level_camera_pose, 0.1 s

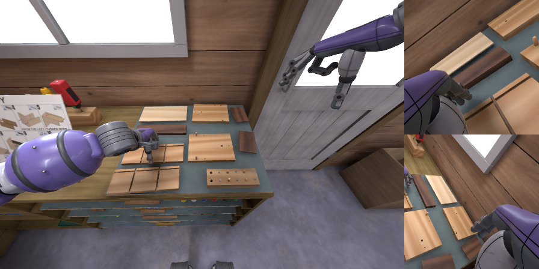R 244 167 278, 0 100 1, -57 -1 82, 96, tips 15 -12 123, 24 106 124, 6 106 125, -10 40 66. L -196 447 310, 0 100 0, 5 0 -100, 96, tips 15 10 124, 21 -103 125, 4 -104 126, -13 -104 122. Base. Head 0 49. Camera 503, 0 75 66, 100 0 0
R561542320500600501443499582096t500500500i500500500m500500500r500500500 L451612327500600500505500400096t500500500i500500500m500500500r500500500 B500500500 E500500

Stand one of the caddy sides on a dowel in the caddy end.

L451615327r500501500
